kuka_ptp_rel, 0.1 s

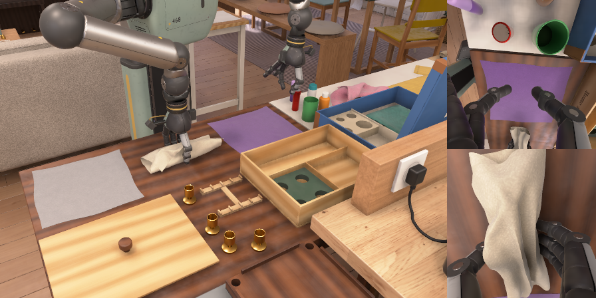R joints 102 55 -124 132 -67 -10 -1, 362 -257 818, -1 1 -100, -96 27 1, 60, tips 0 -46 145, 23 29 146, 0 31 147, -23 34 147. L joints 115 39 -118 120 -65 13 -26, 452 160 925, -2 -9 -100, 97 -26 0, 30, tips 0 25 144, 23 -102 129, 0 -23 147, -23 -102 129. Torso joints 697. Base. Camera 1177 -901 1505, -58 60 -55, 72 70 0

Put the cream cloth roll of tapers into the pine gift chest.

R: PTP_REL {A1 0.21, A2 0.15, A3 0.08, A4 0.13, A5 -0.18, A6 0.19, A7 0.02}
R: GRIP(44.9)
